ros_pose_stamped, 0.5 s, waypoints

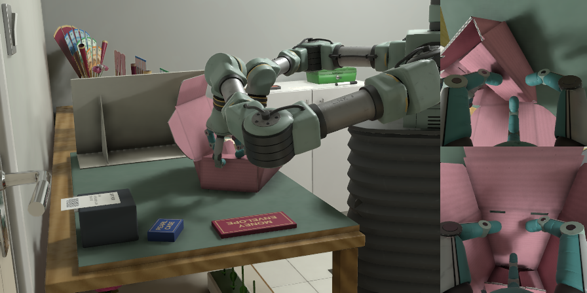R 512 -62 44, 11 10 -99, -85 52 -4, 74, tips 0 -30 132, 26 15 133, -65 37 146. L 520 128 95, 13 -32 -94, 6 95 -32, 44, tips 0 30 133, 26 -13 132, -26 -15 133. Base. Camera 90 1405 439, 32 -92 -23, -95 -32 -4
right_pose: {position: {x: 0.5117, y: -0.0617, z: 0.0444}, orientation: {x: -0.490, y: 0.868, z: 0.019, w: 0.072}}
right_gripper: {position: 0.0741}
right_thumb: {thumb_x: 0.0000, thumb_y: -0.0303, thumb_z: 0.1324}
right_index: {index_x: 0.0261, index_y: 0.0146, index_z: 0.1329}
right_middle: {middle_x: -0.0651, middle_y: 0.0371, middle_z: 0.1465}
left_pose: {position: {x: 0.5196, y: 0.1276, z: 0.0949}, orientation: {x: 0.017, y: 0.984, z: -0.162, w: 0.071}}
left_gripper: {position: 0.0439}
left_thumb: {thumb_x: 0.0000, thumb_y: 0.0302, thumb_z: 0.1326}
left_index: {index_x: 0.0263, index_y: -0.0135, index_z: 0.1320}
left_middle: {middle_x: -0.0265, middle_y: -0.0145, middle_z: 0.1327}
base: {forward: 0.0000, left: 0.0000, turn_left: 0.000}

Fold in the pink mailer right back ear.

right_pose: {position: {x: 0.5108, y: -0.1928, z: 0.0521}, orientation: {x: -0.491, y: 0.871, z: 0.013, w: 0.020}}
right_gripper: {position: 0.0747}
right_thumb: {thumb_x: 0.0000, thumb_y: -0.0298, thumb_z: 0.1327}
right_index: {index_x: 0.0263, index_y: 0.0146, index_z: 0.1330}
right_middle: {middle_x: -0.0659, middle_y: 0.0380, middle_z: 0.1461}
left_pose: {position: {x: 0.5187, y: 0.1265, z: 0.0828}, orientation: {x: 0.021, y: 0.985, z: -0.156, w: 0.076}}
left_gripper: {position: 0.0550}
left_thumb: {thumb_x: 0.0000, thumb_y: 0.0303, thumb_z: 0.1332}
left_index: {index_x: 0.0433, index_y: -0.0155, index_z: 0.1410}
left_middle: {middle_x: -0.0266, middle_y: -0.0147, middle_z: 0.1329}
base: {forward: -0.0001, left: 0.0000, turn_left: 0.000}
